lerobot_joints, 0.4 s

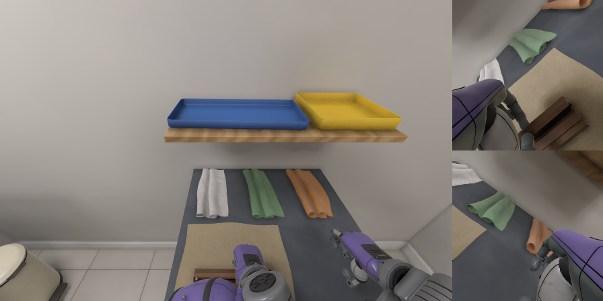R joints -5 53 6 138 17 -55 42, 382 -285 58, 18 0 -98, 98 1 18, 25, tips 16 19 106, 17 74 108, 6 43 74, -10 40 66. L joints 52 7 -73 116 -14 -112 62, 356 -46 24, 0 17 -99, -100 0 0, 1, tips 18 -35 106, 19 -56 108, 7 -45 63, -10 -43 56. Torso joints 405. Base. Head 0 36. Camera 183 0 541, 81 0 -58, 0 -100 0
{"right_j1.pos": -5.0, "right_j2.pos": 52.8, "right_j3.pos": 5.8, "right_j4.pos": 138.2, "right_j5.pos": 16.5, "right_j6.pos": -55.3, "right_j7.pos": 41.9, "right_grip.pos": 26, "right_thumb_x.pos": 16.1, "right_thumb_y.pos": 19.1, "right_thumb_z.pos": 106.3, "right_index_x.pos": 16.7, "right_index_y.pos": 73.9, "right_index_z.pos": 107.7, "right_middle_x.pos": 5.8, "right_middle_y.pos": 43.2, "right_middle_z.pos": 74.2, "right_ring_x.pos": -9.8, "right_ring_y.pos": 40.5, "right_ring_z.pos": 65.5, "left_j1.pos": 52.0, "left_j2.pos": 7.3, "left_j3.pos": -72.5, "left_j4.pos": 116.4, "left_j5.pos": -14.1, "left_j6.pos": -112.3, "left_j7.pos": 62.5, "left_grip.pos": 1, "left_thumb_x.pos": 17.8, "left_thumb_y.pos": -34.8, "left_thumb_z.pos": 105.9, "left_index_x.pos": 18.7, "left_index_y.pos": -56.2, "left_index_z.pos": 107.7, "left_middle_x.pos": 6.7, "left_middle_y.pos": -44.9, "left_middle_z.pos": 62.6, "left_ring_x.pos": -9.9, "left_ring_y.pos": -42.7, "left_ring_z.pos": 55.7, "t1.pos": 405.0, "forward.pos": 0.0, "left.pos": 0.0, "turn_left.pos": 0.0, "pan.pos": 0.1, "tilt.pos": 35.6}

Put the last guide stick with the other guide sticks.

{"right_j1.pos": -5.0, "right_j2.pos": 52.8, "right_j3.pos": 5.9, "right_j4.pos": 138.2, "right_j5.pos": 16.5, "right_j6.pos": -55.3, "right_j7.pos": 41.9, "right_grip.pos": 25, "right_thumb_x.pos": 16.0, "right_thumb_y.pos": 18.9, "right_thumb_z.pos": 106.3, "right_index_x.pos": 16.7, "right_index_y.pos": 74.0, "right_index_z.pos": 107.7, "right_middle_x.pos": 5.7, "right_middle_y.pos": 43.3, "right_middle_z.pos": 74.3, "right_ring_x.pos": -9.8, "right_ring_y.pos": 40.5, "right_ring_z.pos": 64.8, "left_j1.pos": 52.0, "left_j2.pos": 7.3, "left_j3.pos": -72.5, "left_j4.pos": 116.4, "left_j5.pos": -14.1, "left_j6.pos": -112.3, "left_j7.pos": 62.5, "left_grip.pos": 5, "left_thumb_x.pos": 17.9, "left_thumb_y.pos": -31.8, "left_thumb_z.pos": 106.2, "left_index_x.pos": 18.5, "left_index_y.pos": -59.2, "left_index_z.pos": 107.7, "left_middle_x.pos": 6.7, "left_middle_y.pos": -45.0, "left_middle_z.pos": 62.6, "left_ring_x.pos": -9.9, "left_ring_y.pos": -42.7, "left_ring_z.pos": 55.6, "t1.pos": 405.0, "forward.pos": -0.1, "left.pos": 0.1, "turn_left.pos": 0.0, "pan.pos": 0.3, "tilt.pos": 35.7}
